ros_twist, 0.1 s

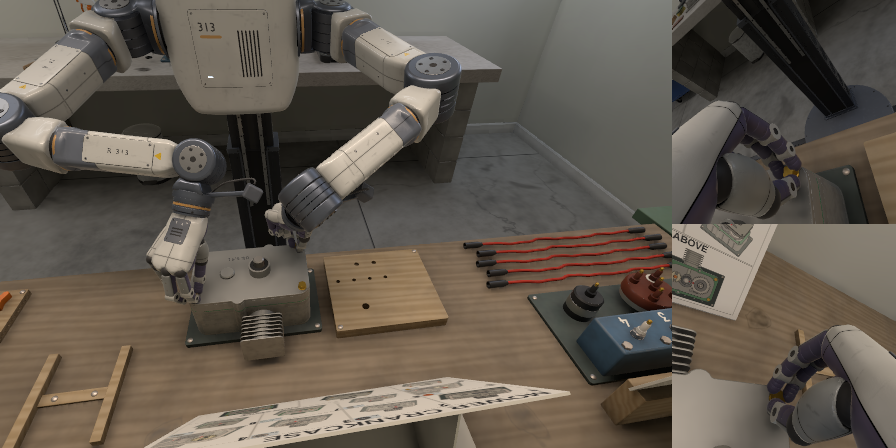R 558 -83 116, 5 -2 -100, 91 -42 6, 2, tips 16 39 123, 24 57 124, 6 57 124, -10 42 57, -22 41 52. L 462 103 118, -5 -2 -100, 96 26 -5, 1, tips 15 -40 123, 24 -55 125, 6 -56 124, -10 -42 57, -22 -41 52. Base. Camera 991 80 604, -76 14 -63, 16 99 3

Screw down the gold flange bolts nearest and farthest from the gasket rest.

right_twist: {linear: {x: 0.001, y: -0.001, z: 0.010}, angular: {x: 0.01, y: 0.02, z: 0.13}}
right_gripper: {position: 0.017}
right_thumb: {thumb_x: 0.000, thumb_y: -0.013, thumb_z: 0.001}
right_index: {index_x: 0.000, index_y: 0.000, index_z: 0.000}
right_middle: {middle_x: 0.000, middle_y: 0.000, middle_z: 0.000}
right_ring: {ring_x: 0.001, ring_y: -0.013, ring_z: 0.019}
right_little: {little_x: 0.002, little_y: -0.005, little_z: 0.017}
left_twist: {linear: {x: 0.004, y: 0.001, z: 0.011}, angular: {x: 0.00, y: -0.03, z: 0.10}}
left_gripper: {position: 0.016}
left_thumb: {thumb_x: -0.003, thumb_y: 0.017, thumb_z: 0.004}
left_index: {index_x: 0.001, index_y: -0.013, index_z: 0.004}
left_middle: {middle_x: 0.004, middle_y: -0.013, middle_z: 0.004}
left_ring: {ring_x: 0.001, ring_y: 0.010, ring_z: 0.023}
left_little: {little_x: -0.002, little_y: 0.001, little_z: 0.010}
cmd_vel: {linear: {x: 0.000, y: 0.000}, angular: {z: 0.00}}
